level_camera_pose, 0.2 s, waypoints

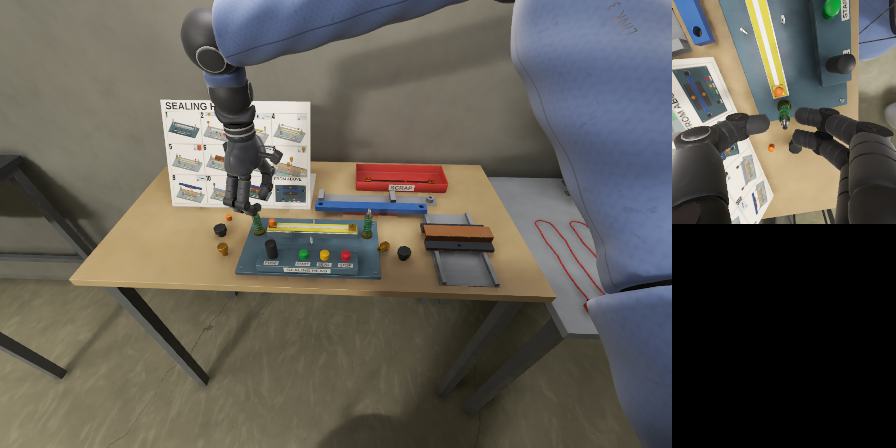R -196 456 553, -1 100 0, -34 0 -94, 28, tips 0 -29 163, 15 22 160, -15 22 160. Base. Head -4 43. Camera 573, 0 69 72, 100 0 0
R451614388499600500466500406028t500500500i500500500m500500500 B500500500 E500500

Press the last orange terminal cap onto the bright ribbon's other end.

R440616395500600500447500415023t500506496
